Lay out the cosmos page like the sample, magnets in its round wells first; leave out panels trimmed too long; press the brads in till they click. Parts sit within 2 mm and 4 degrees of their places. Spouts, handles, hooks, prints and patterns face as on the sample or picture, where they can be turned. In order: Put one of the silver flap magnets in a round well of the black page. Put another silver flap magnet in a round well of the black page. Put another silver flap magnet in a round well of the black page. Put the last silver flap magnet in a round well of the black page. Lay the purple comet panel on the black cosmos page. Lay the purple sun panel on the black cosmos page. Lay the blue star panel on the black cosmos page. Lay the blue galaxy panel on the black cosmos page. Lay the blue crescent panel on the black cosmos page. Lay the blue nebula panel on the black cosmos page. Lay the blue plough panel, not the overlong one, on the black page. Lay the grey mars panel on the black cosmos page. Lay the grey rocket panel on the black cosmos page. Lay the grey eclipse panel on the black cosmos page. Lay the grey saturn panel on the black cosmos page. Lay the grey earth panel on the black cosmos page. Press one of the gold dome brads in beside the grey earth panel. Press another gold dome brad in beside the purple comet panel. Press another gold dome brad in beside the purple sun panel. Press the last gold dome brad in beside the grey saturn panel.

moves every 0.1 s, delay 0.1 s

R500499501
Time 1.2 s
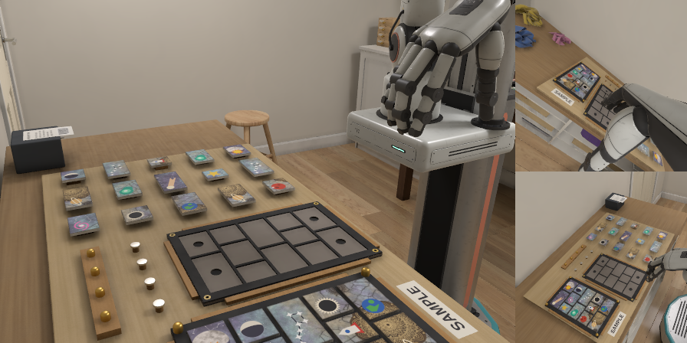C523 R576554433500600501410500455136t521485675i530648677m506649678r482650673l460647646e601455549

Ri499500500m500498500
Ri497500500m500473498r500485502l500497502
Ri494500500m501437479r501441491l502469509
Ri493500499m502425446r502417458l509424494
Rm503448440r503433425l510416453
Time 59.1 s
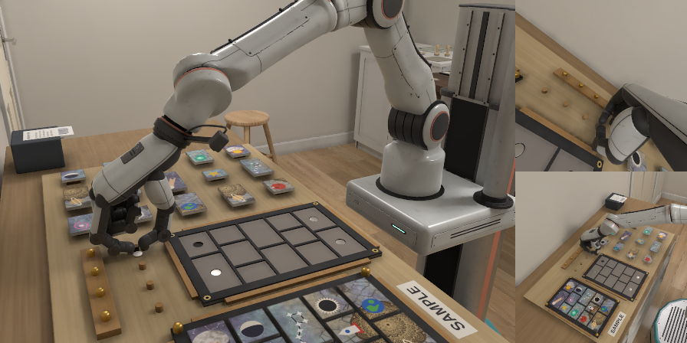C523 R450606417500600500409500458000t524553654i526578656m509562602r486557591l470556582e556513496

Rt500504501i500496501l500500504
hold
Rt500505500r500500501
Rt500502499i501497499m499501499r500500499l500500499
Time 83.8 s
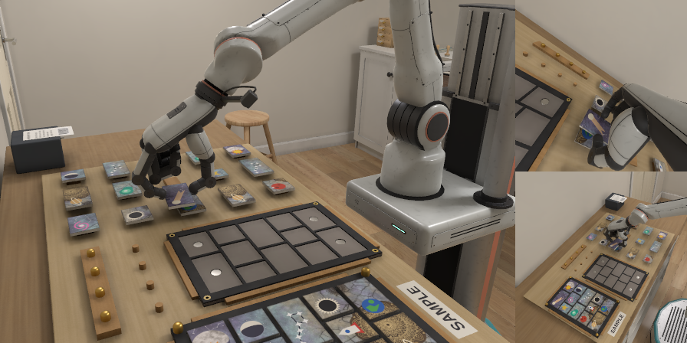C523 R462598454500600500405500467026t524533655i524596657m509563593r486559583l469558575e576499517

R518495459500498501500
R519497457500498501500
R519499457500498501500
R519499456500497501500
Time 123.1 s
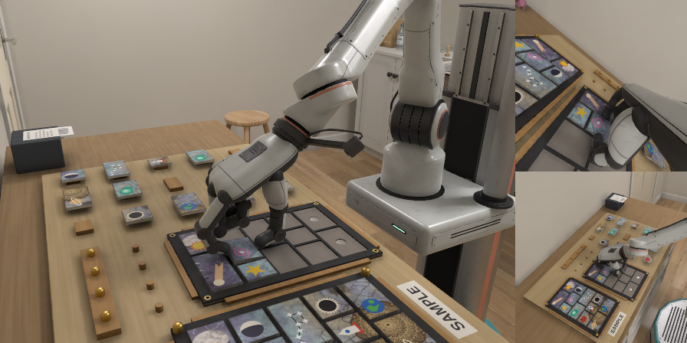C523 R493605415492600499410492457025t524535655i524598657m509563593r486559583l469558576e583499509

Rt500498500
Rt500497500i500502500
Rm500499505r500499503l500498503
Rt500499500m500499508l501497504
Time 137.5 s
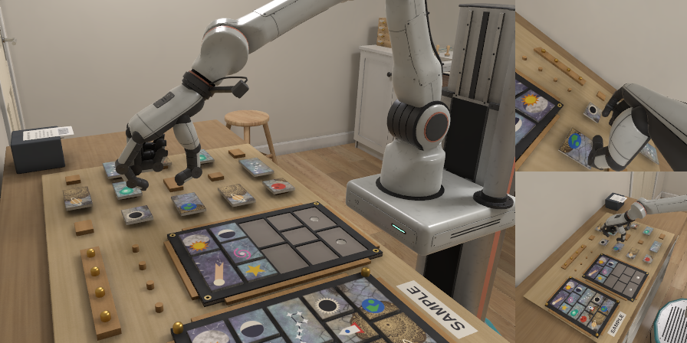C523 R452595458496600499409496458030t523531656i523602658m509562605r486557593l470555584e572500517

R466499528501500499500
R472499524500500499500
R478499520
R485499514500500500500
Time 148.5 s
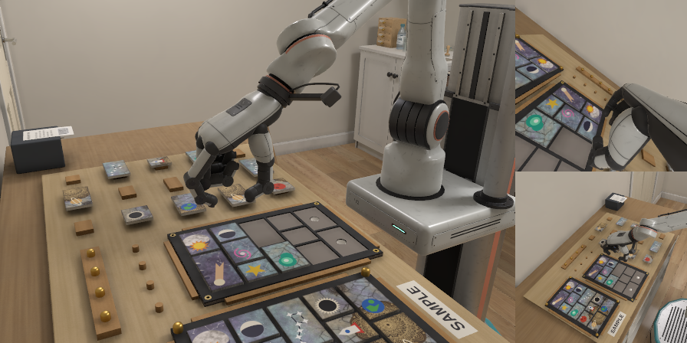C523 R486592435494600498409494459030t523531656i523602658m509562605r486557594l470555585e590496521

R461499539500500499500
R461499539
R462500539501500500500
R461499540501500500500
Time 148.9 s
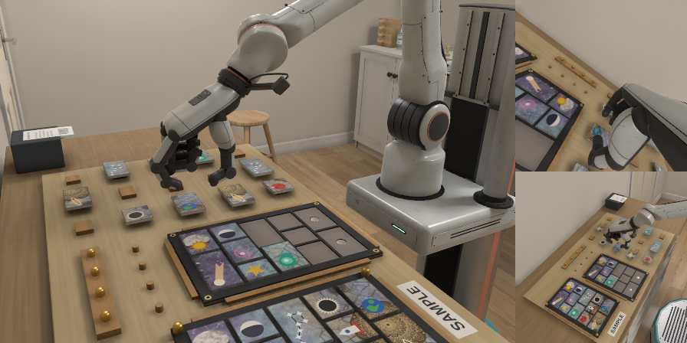C523 R469592452496600497409495459030t523531656i523602658m509562605r486557594l470555585e585496521

R462499539501501500500
R461499539501501500500
R462499539501500500500
R462500539501500500500
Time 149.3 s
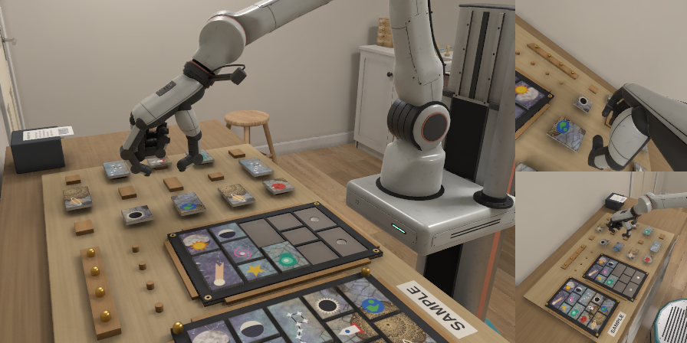C523 R452592469498600498409497459030t523531656i523602658m509562605r486557594l470555585e576498520

R462500539
R462499539501500500500
R463499538
R466499535500501500500
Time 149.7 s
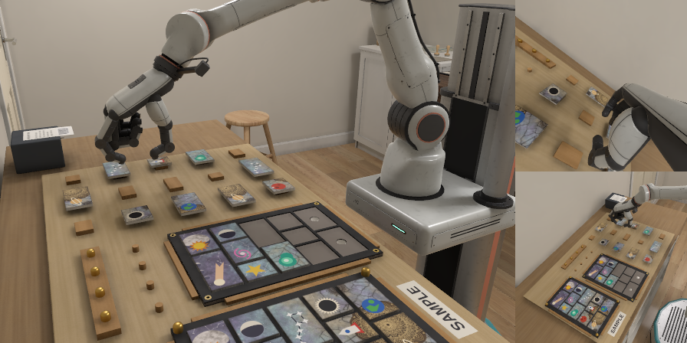C523 R435592485499600499409499458030t523531656i523602658m509562605r486557594l470555585e563502522

R470499531500501500500
R474499526501500500500
R480500520501500500500
R486499515
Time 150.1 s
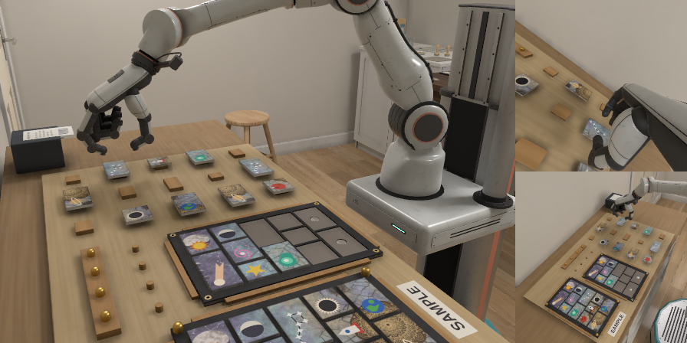C523 R422592498500600500409500458030t523531656i523602658m509562605r486557594l470555585e552508525

R491499510
R496498505
R499499502
R500499501
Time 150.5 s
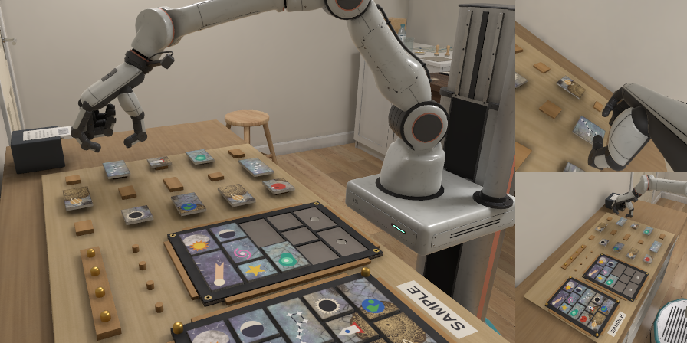C523 R418592502500600500409500459030t523531656i523602658m509562605r486557594l470555585e548511526

hold
R501499500
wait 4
R502499499
hold
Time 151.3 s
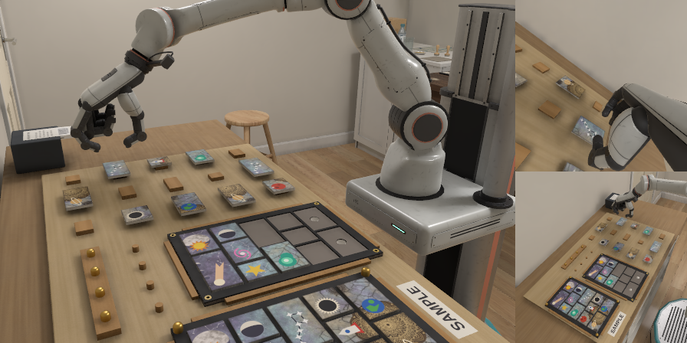C523 R418592502500600500409500459030t523531656i523602658m509562605r486557594l470555585e548511526

hold
hold
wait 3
R501508500
R502518499
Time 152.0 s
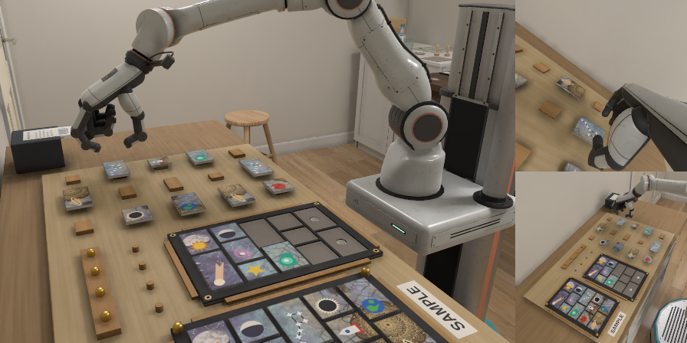C523 R418593502500600500409500459030t523531656i523602658m509562605r486557594l470555585e548511526

R502524498
R502521499
R502515500
R501510500
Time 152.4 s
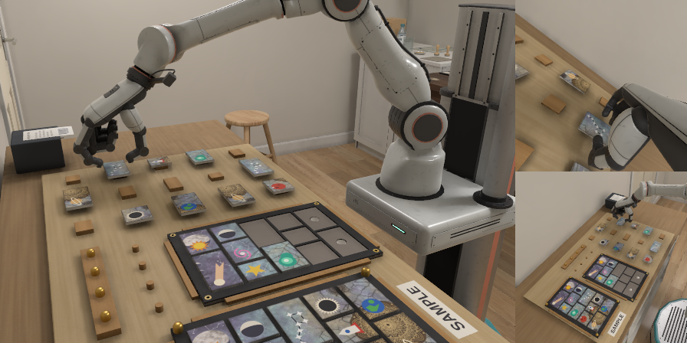C523 R419602501500600500409500459030t523531656i523602658m509562605r486557594l470555585e546512526

R501505500500500500500
hold
R501500500
Rt501503499i500497499
Rt501505499i500495499
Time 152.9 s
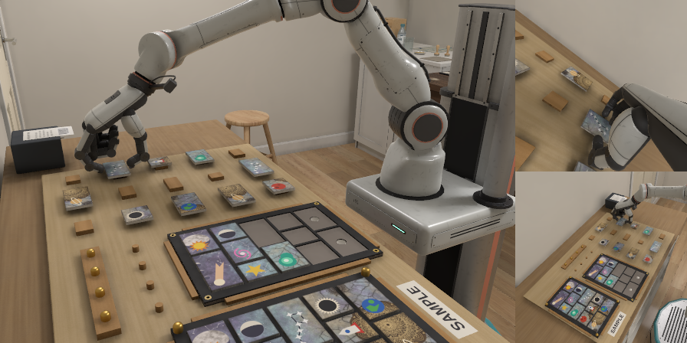C523 R419605501500600500409500459030t523531656i523602658m509562605r486557594l470555585e546512526

Ri501496499
Ri500496499
Rt500500499i501496499
Rt500502499i501494499m500500496r500500496l500501497
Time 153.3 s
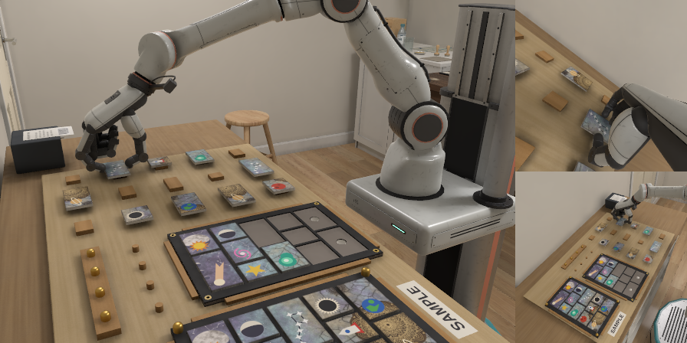C523 R419605501500600500409500459024t523535655i524598657m509562605r486557594l470555585e546512526

Rl501501496
Rt500505499m500500495r500500496
Rm500500495r500500496l501501497
Rr500500496l500501497
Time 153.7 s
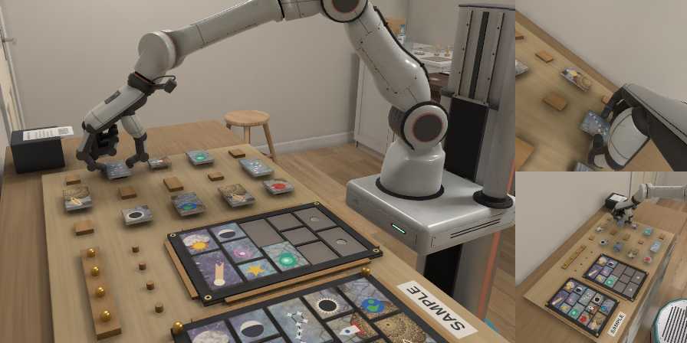C523 R419605501500600500409500459025t523533655i524597657m509562601r486557590l470556581e546512526

Rm500500496r500501496l500501497
R501498500m500500496r500501497l500501497
R501494500
R502488500m500501498r499502498l500500498
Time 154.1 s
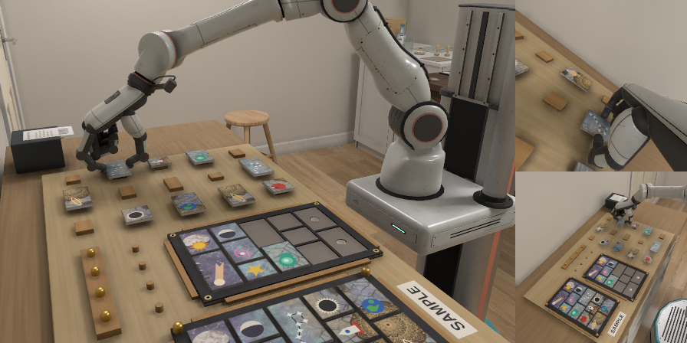C523 R419604501500600500409500459025t523533655i524597657m509562595r486558585l469558577e546512526

R507480495
R514476489
R526478479
R535486471500500501500
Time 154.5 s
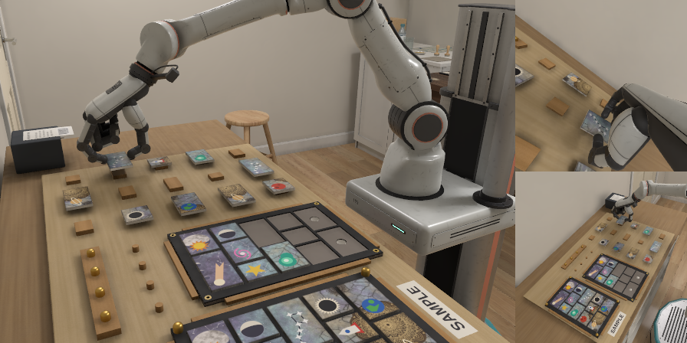C523 R421597499500600500409500459026t523533655i524597657m509563593r485560583l469558575e550509525

R539492467
R540497467
R540499467500499500500
R541499466500499501500
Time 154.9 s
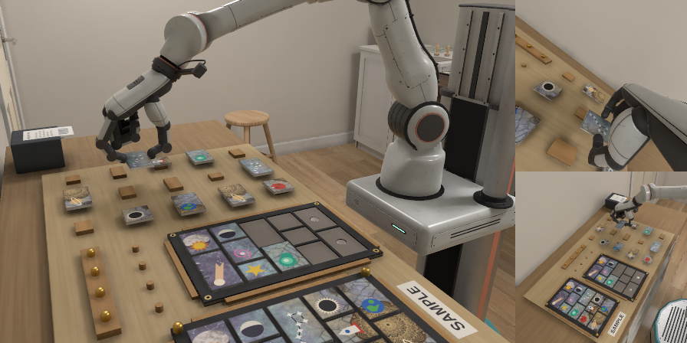C523 R437594485498600500409498459026t523533655i524597657m509563593r485560583l469558575e564502522

R540499468500500501500
R540499467
R539499467499500500500
R540499467
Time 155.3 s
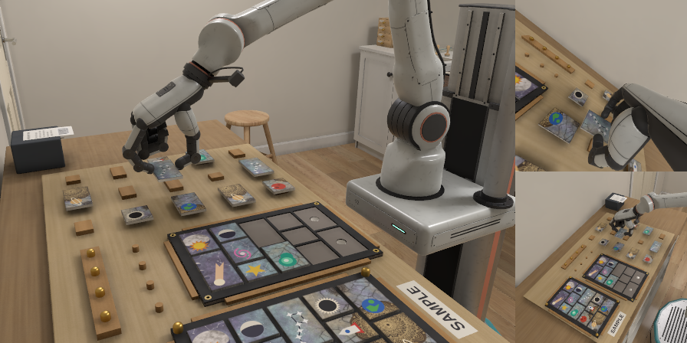C523 R454594471496600500409496459026t523533655i524597657m509563593r485560583l469558575e577498521

R540499468500499500500
R540499468
R539499467500500500500t501504498r500500499
R539500467499500501500
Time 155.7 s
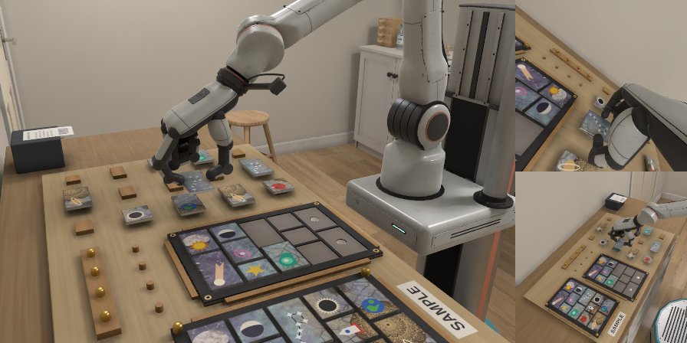C523 R472594456495600500409495458026t523533655i524597657m509563593r485560583l469558575e587496523

R540501467
R540502468
R537505470499500500500
R531508475
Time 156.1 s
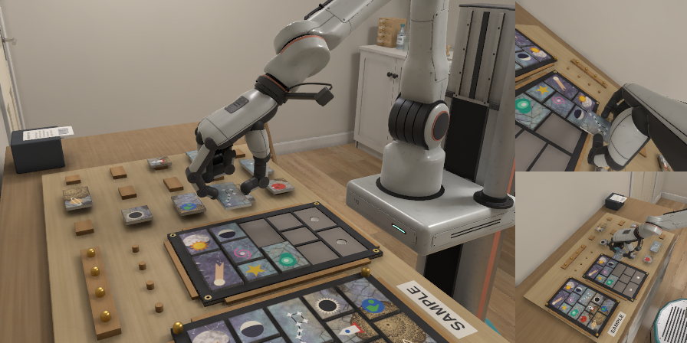C523 R489594442493600500409493459026t524533655i524597657m509563593r486560582l469558575e593495524

R524512481
R517514486500500500500
R510513492
R506511497
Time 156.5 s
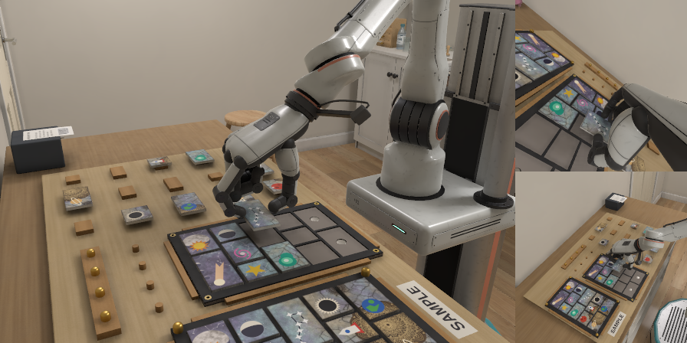C523 R499599433491600500409492459026t524533655i524597657m509563593r486560582l469558575e593495523

R502507500
R500503500
hold
R500500501
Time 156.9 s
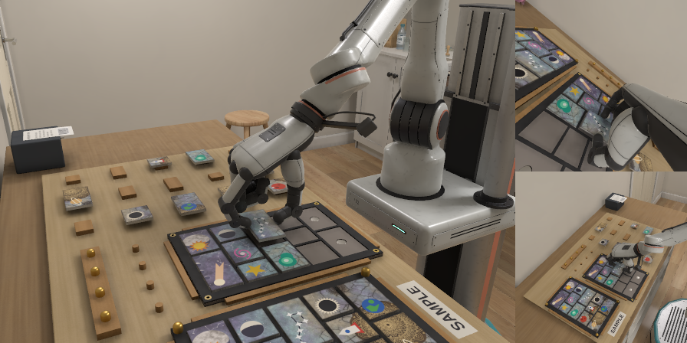C523 R501602431491600500409492459026t524533655i524597657m509563593r486560582l469558575e592495522

hold
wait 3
R500499502
R499499502
hold
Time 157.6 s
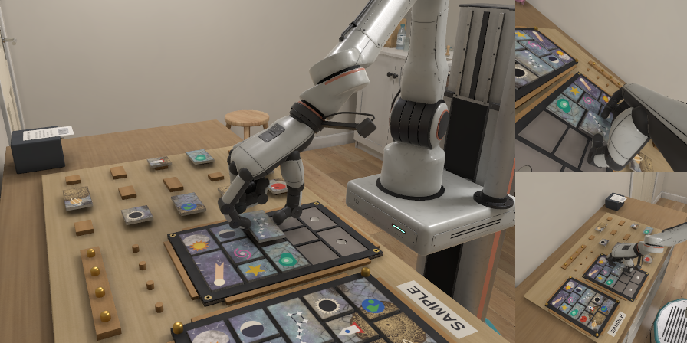C523 R500603432492600500409492459026t524533655i524597657m509563593r486560582l469558575e592495522

hold
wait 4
R501502501498500500500
R501505502496500499500
R501505502
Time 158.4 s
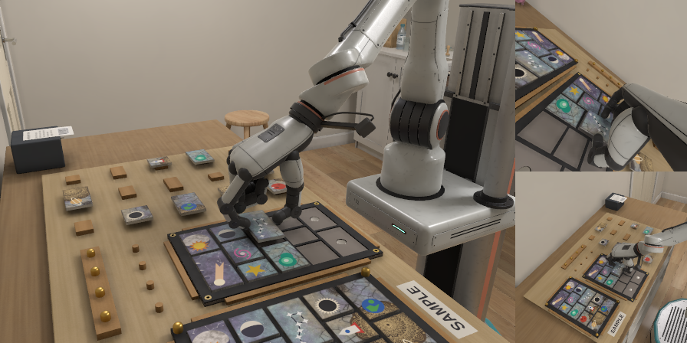C523 R500603431492600499409492459026t524533655i524597657m509563593r486560582l469558575e592495522

R500503502499501500500
R502502500
Rt500503500i500496499
R502499500t500501500i500499500
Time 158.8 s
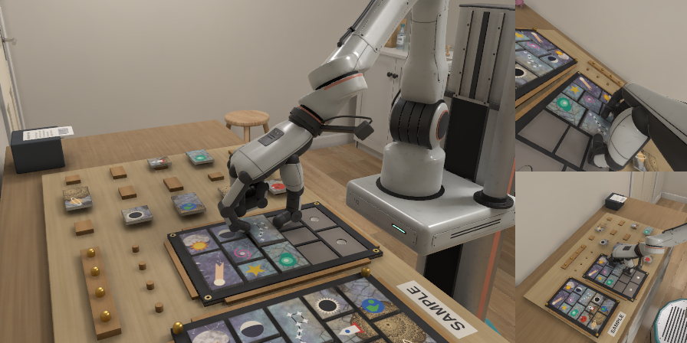C523 R501605432492600496409491460026t524533655i524597657m509563593r486560582l469558575e592495522

Rt500499500i500501500
Rt500498500i500501500
Rt500497500i500502500
Ri500504500m500499503r500499502l500499502
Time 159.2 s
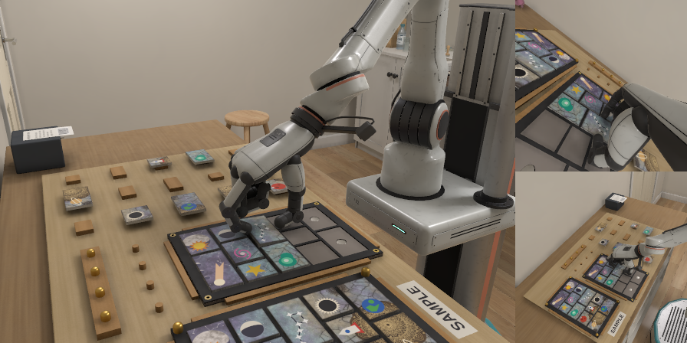C523 R501605431492600496409491460027t524532655i524597657m509563593r486560582l469558575e593495522

Rt500500499i500503499m500499507r500500504
Rt500501500m500500508r500500505l502497504
Rm500500507r500500505l502497504
Rt500501500m500500505r500500503l501498504
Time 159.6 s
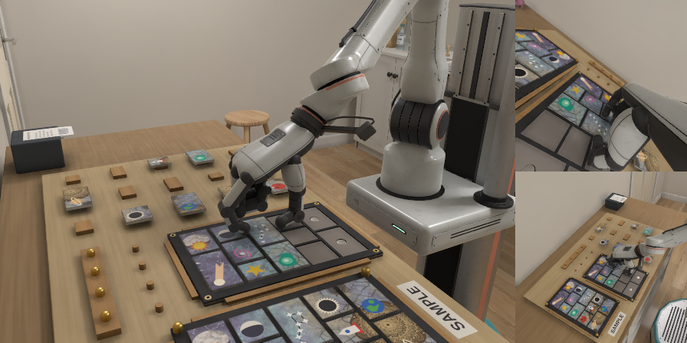C523 R501605431492600496409491460029t524531654i524601657m509562600r486559586l469556577e593495522

Rr500500503
Rm500500502r500500503l500500502
Rl501501502
Rr500499502
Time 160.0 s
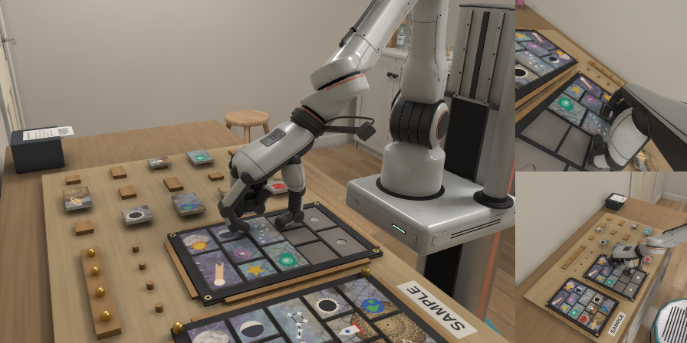C523 R501605431492600496409491460028t524532654i524601657m509562605r486559591l470554582e593495522

R500494501l500501502
R501488503t499499502i499501501r500499501
R502481512r500499501
R504479523
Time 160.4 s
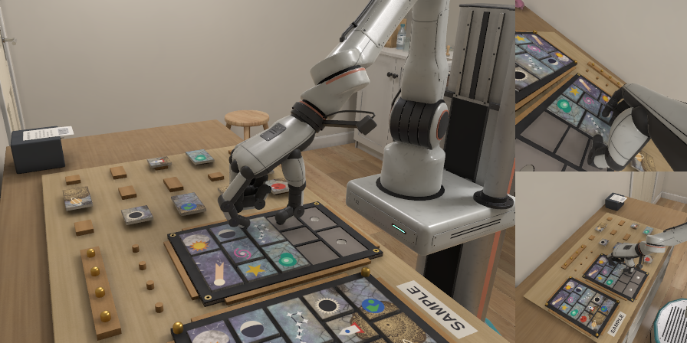C523 R501602432492600496409491460029t523531656i523601657m509562605r486558593l469555584e594495523

R507483537500499499500
R510491548501499498500
R510496554502500497500
R510499554502500497500
